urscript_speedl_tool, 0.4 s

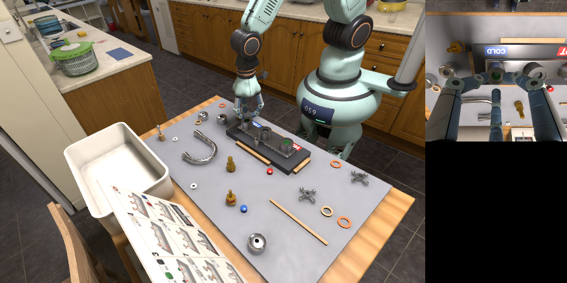R 68 497 703, 0 100 -1, 16 -1 -99, 29, tips 0 -23 147, 19 11 147, -20 12 147. Base. Camera 1472, -8 66 75, 99 12 0

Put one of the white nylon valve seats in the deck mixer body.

speedl(in_tool([0.000, 0.001, -0.107, 0.00, 0.00, 0.00]), a=5)
rq_move(203)
set_thumb([0.000, 0.000, 0.000])
set_index([0.000, 0.000, 0.000])
set_middle([0.000, 0.000, 0.000])
set_base([0.000, 0.000, 0.000])
